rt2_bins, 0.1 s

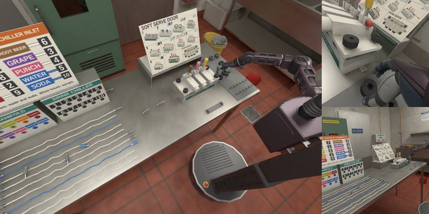R 566 -52 865, -17 20 -97, 77 64 -1, 54, tips 12 6 105, 20 73 105, 6 72 105, -8 34 55, -18 33 50. Base. Camera -60 638 1703, 48 -18 -86, -29 -96 4

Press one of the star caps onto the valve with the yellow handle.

0 128 128 123 128 128 128 83 128 128 128 128 128 128 128 128 128 128 128 128 128 128 128 128 128 128
